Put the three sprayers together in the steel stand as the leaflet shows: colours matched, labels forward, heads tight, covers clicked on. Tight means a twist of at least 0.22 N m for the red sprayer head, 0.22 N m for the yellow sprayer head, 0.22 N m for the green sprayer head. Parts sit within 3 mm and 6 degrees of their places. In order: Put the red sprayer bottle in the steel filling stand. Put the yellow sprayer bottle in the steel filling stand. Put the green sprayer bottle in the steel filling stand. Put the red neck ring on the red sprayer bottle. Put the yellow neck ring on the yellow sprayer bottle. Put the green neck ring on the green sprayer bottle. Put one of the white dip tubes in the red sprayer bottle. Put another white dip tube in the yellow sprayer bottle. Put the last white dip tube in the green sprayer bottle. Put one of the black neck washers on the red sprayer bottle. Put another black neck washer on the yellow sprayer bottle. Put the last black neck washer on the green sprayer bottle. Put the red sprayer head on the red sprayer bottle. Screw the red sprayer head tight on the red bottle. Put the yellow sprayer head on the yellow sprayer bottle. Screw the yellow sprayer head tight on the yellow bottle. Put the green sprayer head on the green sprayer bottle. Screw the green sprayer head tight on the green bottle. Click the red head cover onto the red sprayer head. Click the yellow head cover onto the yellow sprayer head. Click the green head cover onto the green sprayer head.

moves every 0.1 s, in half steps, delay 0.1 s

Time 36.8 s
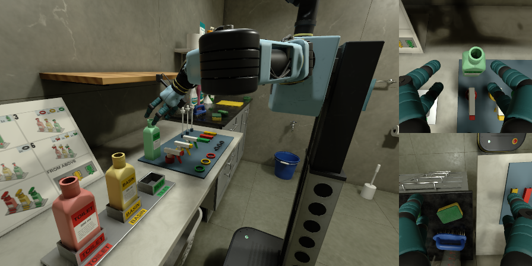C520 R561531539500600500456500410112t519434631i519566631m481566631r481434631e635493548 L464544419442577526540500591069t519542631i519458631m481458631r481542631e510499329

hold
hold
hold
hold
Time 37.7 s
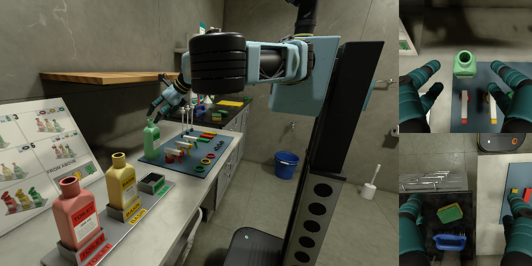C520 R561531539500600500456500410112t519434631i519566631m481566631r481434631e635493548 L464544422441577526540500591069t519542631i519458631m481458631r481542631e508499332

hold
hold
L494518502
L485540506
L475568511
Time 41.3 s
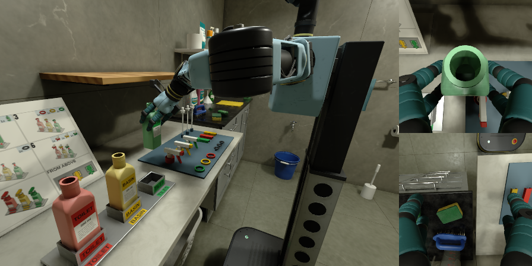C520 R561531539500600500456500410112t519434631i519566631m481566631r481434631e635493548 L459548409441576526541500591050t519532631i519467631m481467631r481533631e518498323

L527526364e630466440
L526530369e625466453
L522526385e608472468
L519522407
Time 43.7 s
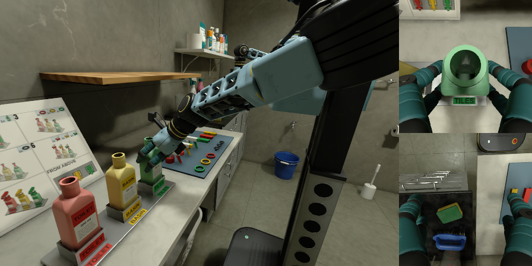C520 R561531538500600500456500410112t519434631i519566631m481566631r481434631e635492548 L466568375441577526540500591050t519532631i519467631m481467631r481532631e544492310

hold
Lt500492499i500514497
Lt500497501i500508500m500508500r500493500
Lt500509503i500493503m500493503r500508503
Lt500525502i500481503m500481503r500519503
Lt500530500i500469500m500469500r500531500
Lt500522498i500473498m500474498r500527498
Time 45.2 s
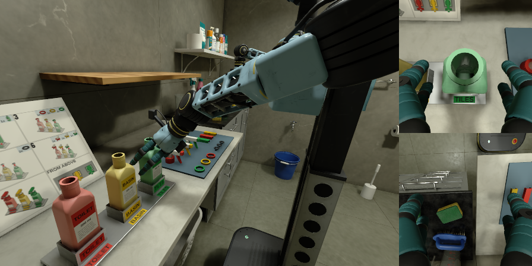C520 R560531538500600500456500410112t519434631i519566631m481566631r481434631e635492548 L467564375441577526540500592096t519556631i519443631m481444631r481557631e547490310

L494384522496500495500t500487493i500512497m500512496r500488496e504498502
L495394551493500488500t500486487i500511493m500511492r500488492
L510432585490502480500t500484484i500514486m500515485r500485485
L526472607489502471500t500487487i500516484m500515484r500485484
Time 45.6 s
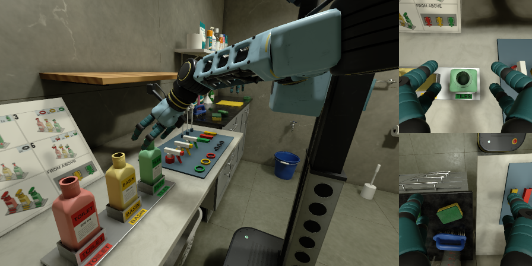C520 R561531538500600500456500410112t519434631i519566631m481566631r481434631e634493548 L466547377443578524540500592067t519540625i519456629m481457628r481543628e549489309

L547518615486500468500t500490490i500513485m500513486r500487486
L561550607486500468500t500497496i500509489m500509490r500491490
L574566597485500469500t500498497i500503495m500503496r500497496
L584574587488500469500i500502497m500502497r500498497e398538564
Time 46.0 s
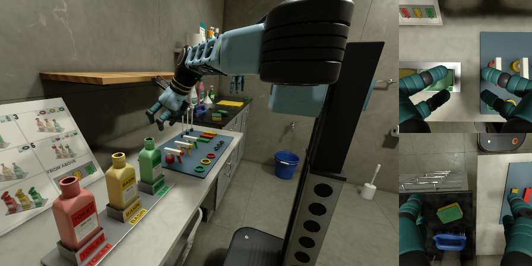C520 R560531539500600500456500410112t519434631i519566631m481566631r481434631e634493548 L472547394457588519540500592037t519525610i519472612m481473612r481527612e529494315

L591574580489500471500t500498499i500502499m500502499r500498499
L596572574489500471500t500495498i500508497m500508497r500492497
L601570567488500474500t500500501i500501499m500501499r500499499
L606568564488502474500t500501501m500499500r500501500
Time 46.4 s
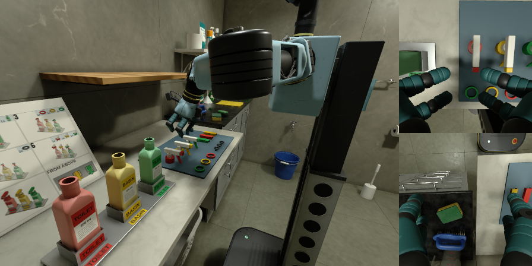C520 R561531538500600500456500410112t519434631i519566631m481566631r481434631e635493548 L486559408472595512540500592032t519524609i519476610m481476610r481524609e514501326

L609566561488502474500
L607566561490500473500t500501500
L595572569490500473500
L580576575490500473500e462560607
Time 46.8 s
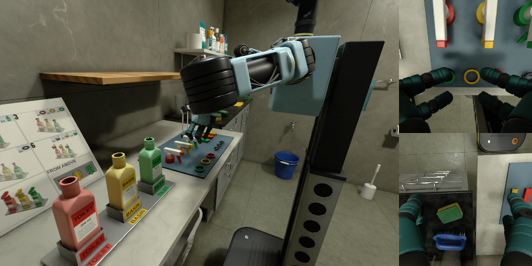C520 R561531539500600500456500410112t519434631i519566631m481566631r481434631e635493548 L503570418486599505540501591033t519524610i519476609m481476609r481524609e504510339

L562574568492500479500e474554596
L547566555e486542575
L529544533
hold
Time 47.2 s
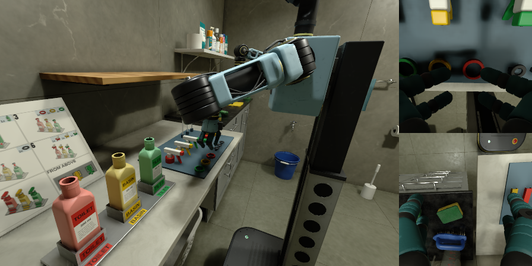C520 R561531539500600500456500410112t519434631i519566631m481566631r481434631e635493548 L515582430499600499540501592033t519524610i519476609m481475609r481525609e499519355

hold
hold
L502500499
hold
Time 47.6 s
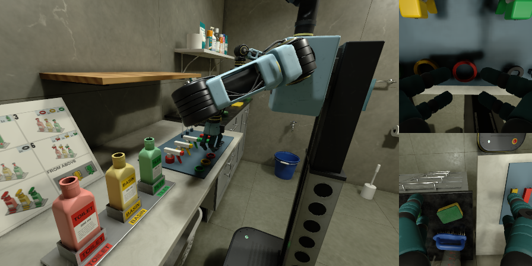C520 R561531539500600500456500410112t519434631i519566631m481566631r481434631e635493548 L516585432500600500540500592033t519524610i519476609m481475609r481525609e499520358

L500510497
L499528496
L499542496
L499546496
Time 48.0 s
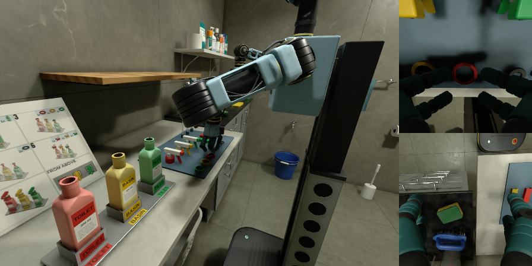C520 R561531539500600500456500410112t519434631i519566631m481566631r481434631e635493548 L516588432500600500540500592033t519524610i519476609m481475609r481525609e499521358

L500536497
L500522497
L500510497500500500500
hold
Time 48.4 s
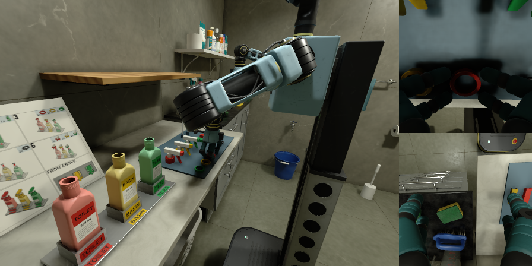C520 R561531539500600500456500410112t519434631i519566631m481566631r481434631e635493548 L516593431500600500540500592033t519524610i519476609m481475609r481525609e500523358

hold
L502498499
Lt500496500i500505501m500505500r500495500
Li500505501
Lt500494500i500505500r500495500
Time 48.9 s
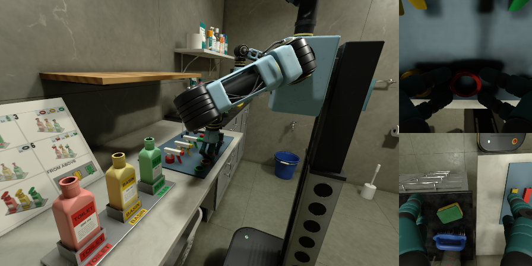C520 R561531539500600500456500410112t519434631i519566631m481566631r481434631e635493548 L516594431500600500540500592030t519523610i519477609m481477609r481523609e500524358

Lt500494500i500505500m500505500r500495500
Lt500494500i500506500m500505500r500495500
Lt500494500m500505500r500495500
Lt500499499i500501499m500501499r500499499
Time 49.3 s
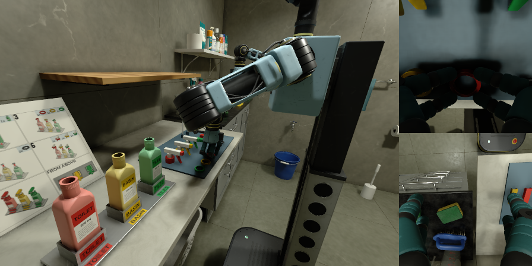C520 R561531539500600500456500410112t519434631i519566631m481566631r481434631e635493548 L516593432500600500540500592018t519516610i519483610m481482610r481518609e500523358

Lt500498498i500504497m500504497r500496497
L500498497t500498497i500504496
L499474496t500497498i500505497m500505497r500495498
L497448490
L485422469t500496498i500505497m500506497r500495497
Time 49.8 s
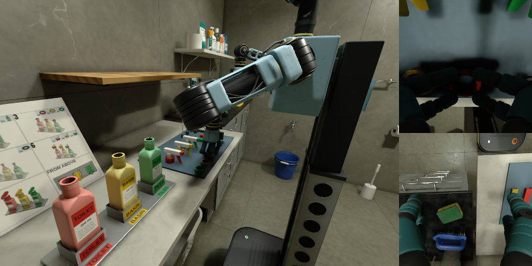C520 R561531539500600500456500410112t519434631i519566631m481566631r481434631e635493548 L516592431500600500540500592016t519515609i519484609m481483609r481516609e500523358

L469412444i500506497r500494497
L455410421m500507496r500493496
L447414407t500495497i500507496m500508495
L444416400i500508495m500509495r500492495
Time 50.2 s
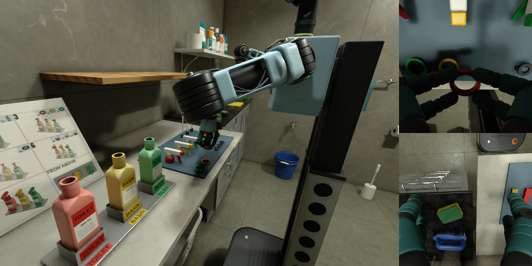C520 R561531539500600500456500410112t519434631i519566631m481566631r481434631e635493548 L511578423499600500540500592015t519515609i519484609m481483609r481516609e500516349

L443416398
L441416399t500494497i500509495m500510494r500491494
L441416399
L441418399t500493496i500510494m500511493r500490493
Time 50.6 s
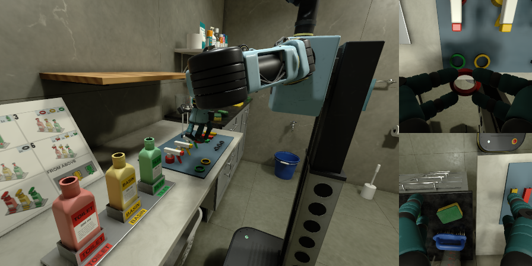C520 R561531539500600500456500410112t519434631i519566631m481566631r481434631e635493548 L501564407500600501540500592015t519515609i519484609m481483609r481516609e508505332

L443418398
L442422397t500493495i500511492m500512492r500488492
L439430393
L436448388
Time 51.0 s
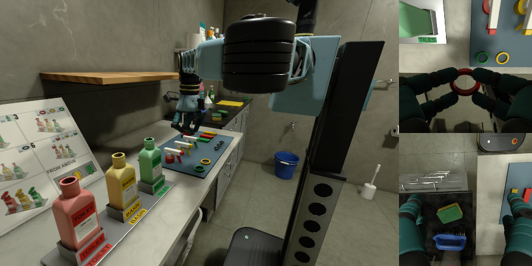C520 R561531538500600500456500410112t519434631i519566631m481566631r481434631e635493548 L492551391500600501540500592015t519515609i519484609m481483609r481516609e520497321

L432466384
L430482378
L429492376
L429498376
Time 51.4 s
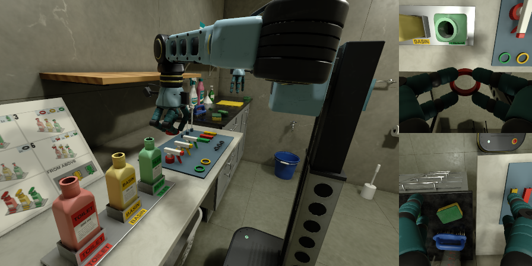C520 R561531538500600500456500410112t519434631i519566631m481566631r481434631e635493548 L481546372500600501540499591015t519515609i519484609m481483609r481516609e530493315

L429500376e519500491
L430502378
L430502378
L430502378
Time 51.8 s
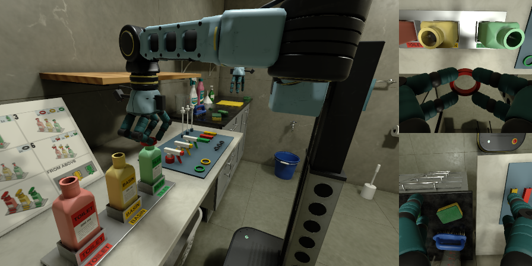C520 R561531538500600500456500410112t519434631i519566631m481566631r481434631e635493548 L469546353501600501540499592015t519515609i519484609m481483609r481516609e534492313

L429502376
L430502378
L431502382
L440502395
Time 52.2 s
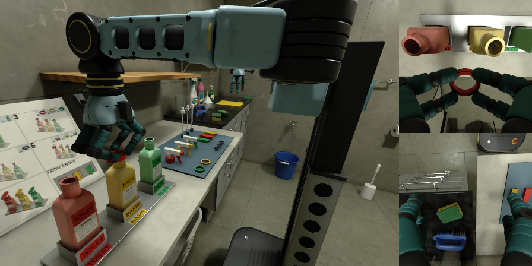C520 R561531538500600500456500410112t519434631i519566631m481566631r481434631e635493548 L457546333501600501540499592015t519515609i519484609m481483609r481516609e532493314

L452500414
L470500445
hold
hold
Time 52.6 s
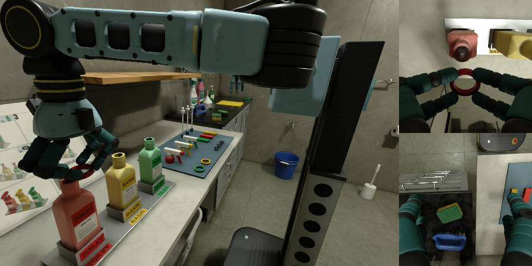C520 R560531538500600500456500410112t519434631i519566631m481566631r481434631e635493548 L449547320501600501540499592015t519515609i519484609m481483609r481516609e526494317

hold
hold
L483506510
L464512519
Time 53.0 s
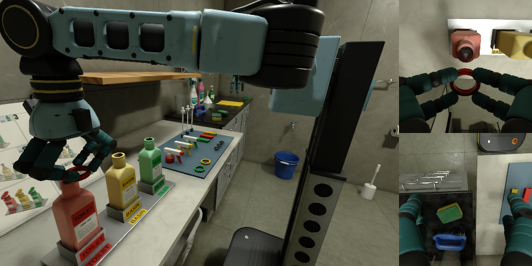C520 R561531538500600500456500410112t519434631i519566631m481566631r481434631e635493548 L449547319500600500540500592015t519515609i519484609m481483609r481516609e526494317

L457522522499500498500
L464526519
L478526511
L494524505
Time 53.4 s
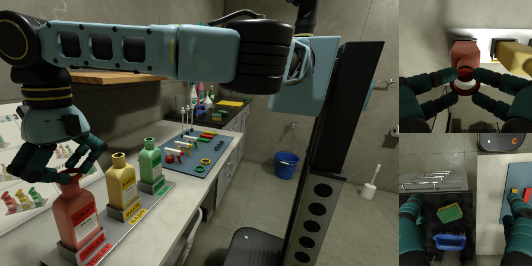C520 R560531538500600500456500410112t519434631i519566631m481566631r481434631e635493548 L442550322501600500540500592015t519515609i519484609m481483609r481516609e519497322

L501526502
L504532499
L502536499
L502538499
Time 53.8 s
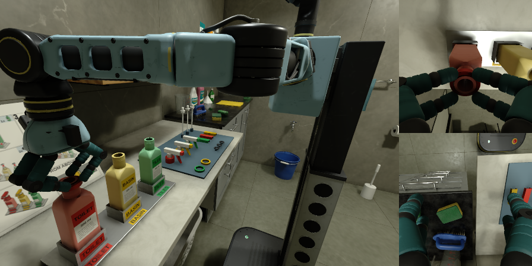C520 R561531538500600500456500410112t519434631i519566631m481566631r481434631e635493548 L442555323501600499540500592015t519515609i519484609m481483609r481516609e518498322

L501526502
L503514500
hold
hold
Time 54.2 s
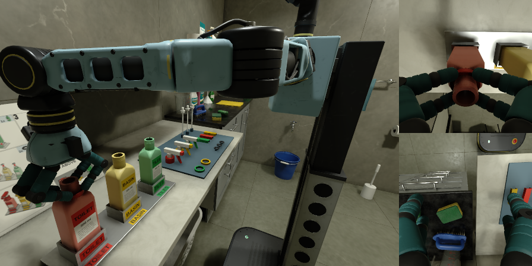C520 R561531538500600500456500410112t519434631i519566631m481566631r481434631e635493548 L442559323501600499540500592015t519515609i519484609m481483609r481516609e518499323

hold
Lt500495497i500509495m500510494r500491494
Lt500498499i500503498m500503498r500497498
Lt500501500i500499500m500499500r500501500
Lt500503500i500496500m500496500r500503500
Lt500506500i500494500m500494500r500506500
Lt500510501i500490501m500491501r500510501
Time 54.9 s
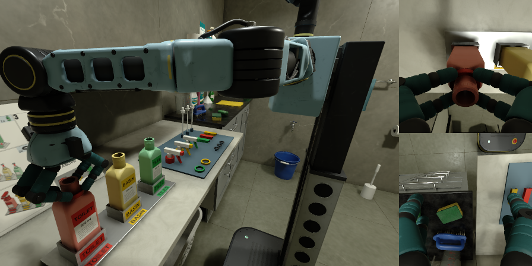C520 R561531538500600500456500410112t519434631i519566631m481566631r481434631e635493548 L442559323501600499540500592019t519517609i519482609m481481609r481517609e518499323

Li500493500m500494500
Lt500504500i500496500m500497500r500504500
Li500499500
hold
hold
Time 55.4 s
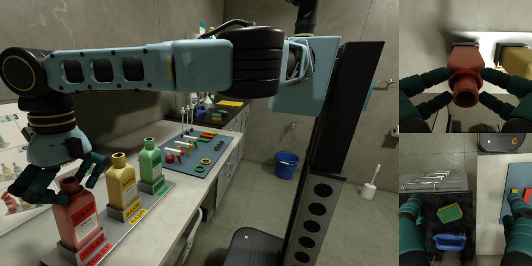C520 R561531538500600500456500410112t519434631i519566631m481566631r481434631e635493548 L442560323501600499540500592034t519525609i519475609m481475609r481525609e518499323

hold
L503472500
L506446505
L523434528
L544440557
L564458584
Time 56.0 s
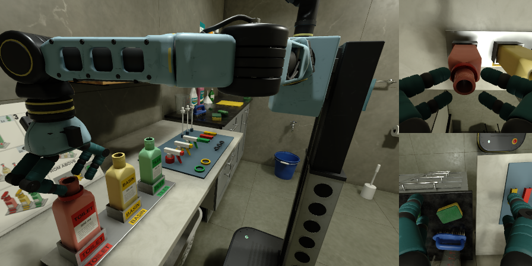C520 R560531538500600500456500410112t519434631i519566631m481566631r481434631e635493548 L442553324500600499540500592034t519525609i519475609m481475609r481525609e519497322

L577476602
L584490612
L587496615
L586498618
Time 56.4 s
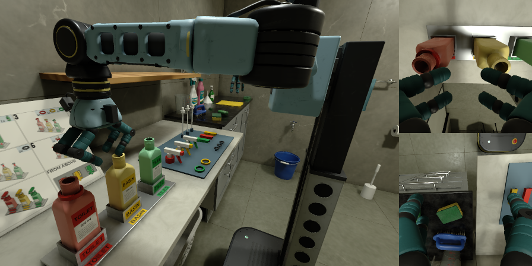C520 R561531538500600500456500410112t519434631i519566631m481566631r481434631e635493548 L453548338500600498540502592034t519525609i519475609m481475609r481525609e527494317

L588498617
L588498617
L588498617
L588498617
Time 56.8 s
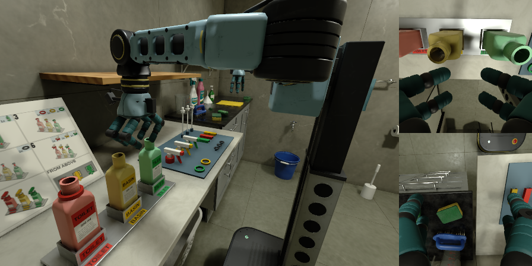C520 R561531538500600500456500410112t519434631i519566631m481566631r481434631e634493548 L466548357500600498540502592034t519525609i519475609m481475609r481525609e530492315

L587500615
L585510613
L584526612
L581546607
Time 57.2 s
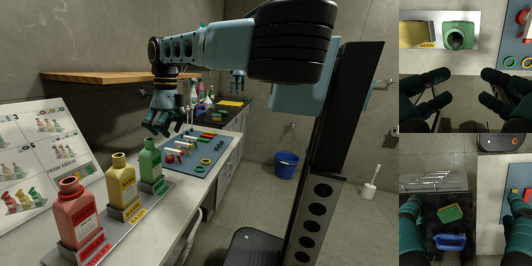C520 R561531538500600500456500410112t519434631i519566631m481566631r481434631e634493548 L480548376500600499540501592034t519525609i519475609m481475609r481525609e527493316

Re502500499 L576564600e448526533
L571580594
L568586589503502500500
L567592588
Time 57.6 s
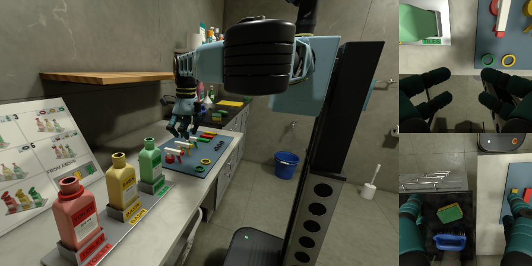C520 R561531539500600500456500410112t519434631i519566631m481566631r481434631e635493548 L492557392500600499540501592034t519525609i519475609m481475609r481525609e519498322

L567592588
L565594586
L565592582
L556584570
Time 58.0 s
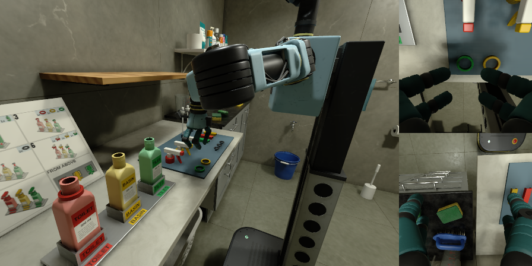C520 R561531539500600500456500410112t519434631i519566631m481566631r481434631e635493548 L502572407500600499541501591034t519525609i519475609m481475609r481525609e509506332

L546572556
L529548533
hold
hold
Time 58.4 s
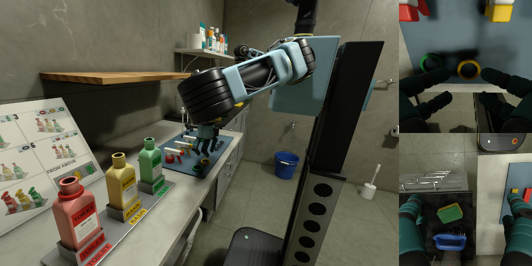C520 R561531539500600500456500410112t519434631i519566631m481566631r481434631e635493548 L509584417500600499541501591034t519525609i519475609m481475609r481525609e504515342

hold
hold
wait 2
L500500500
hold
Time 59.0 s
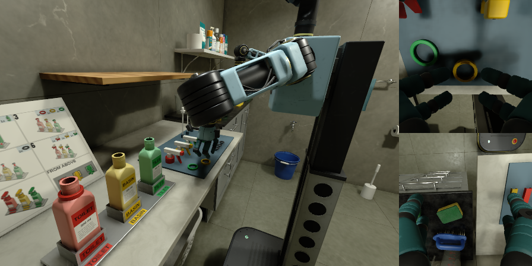C520 R561531539500600500456500410112t519434631i519566631m481566631r481434631e635493548 L510585417500600500541500591034t519525609i519475609m481475609r481525609e504515343

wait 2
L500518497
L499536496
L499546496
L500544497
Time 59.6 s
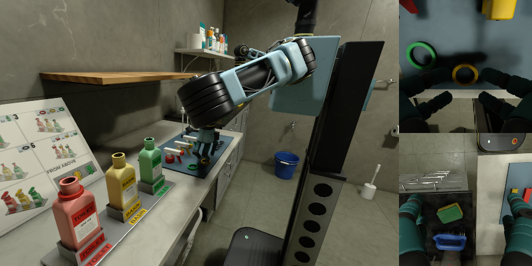C520 R561531539500600500456500410112t519434631i519566631m481566631r481434631e635493548 L510589417500600500541500591034t519525609i519475609m481475609r481525609e504516343

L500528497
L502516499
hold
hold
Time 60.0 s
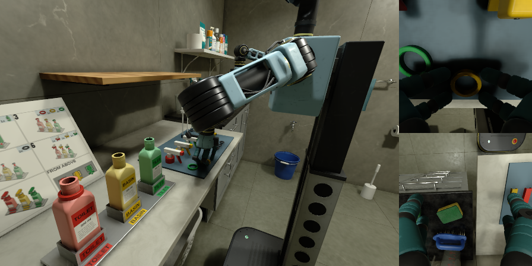C520 R561531539500600500456500410112t519434631i519566631m481566631r481434631e635493548 L510593417500600500541500591034t519525609i519475609m481475609r481525609e504518344

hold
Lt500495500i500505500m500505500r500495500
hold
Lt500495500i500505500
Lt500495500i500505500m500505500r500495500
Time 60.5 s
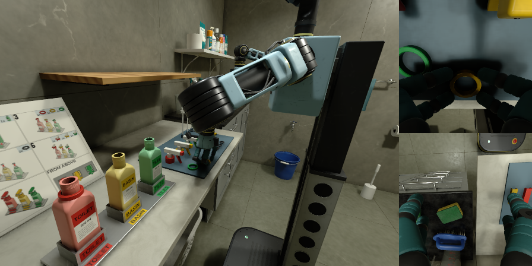C520 R561531539500600500456500410112t519434631i519566631m481566631r481434631e635493548 L510594417500600500541500591026t519521609i519479609m481479609r481521609e504519344

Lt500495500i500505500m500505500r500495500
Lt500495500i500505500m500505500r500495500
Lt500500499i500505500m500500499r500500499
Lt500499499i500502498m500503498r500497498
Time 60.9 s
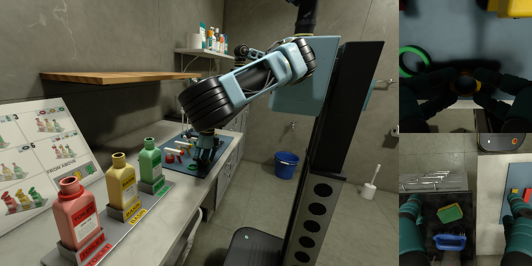C520 R561531539500600500456500410112t519434631i519566631m481566631r481434631e635493548 L510593417500600500541500591017t519516609i519483609m481482610r481518610e504519344

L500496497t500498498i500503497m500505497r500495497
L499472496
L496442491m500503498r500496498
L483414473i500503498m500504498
